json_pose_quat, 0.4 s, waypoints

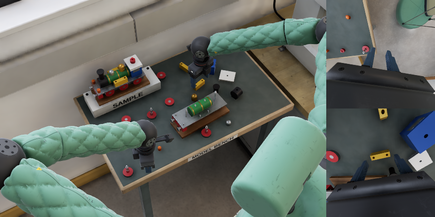R 769 -471 51, 0 0 -100, 2 -100 0, 74. L 555 11 173, 1 0 -100, -82 58 -1, 31. Base. Camera -73 438 1552, 45 -37 -81, -67 -74 -4
{"right": {"position": [0.769, -0.471, 0.051], "rotation": [0.000, 1.000, 0.011, 0.000], "gripper": 0.074}, "left": {"position": [0.555, 0.011, 0.173], "rotation": [0.002, -0.459, 0.888, -0.002], "gripper": 0.031}, "base": [0.000, 0.000, 0.000]}

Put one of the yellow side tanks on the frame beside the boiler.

{"right": {"position": [0.771, -0.472, 0.020], "rotation": [0.000, 1.000, 0.016, 0.000]}, "left": {"position": [0.556, 0.011, 0.173]}}
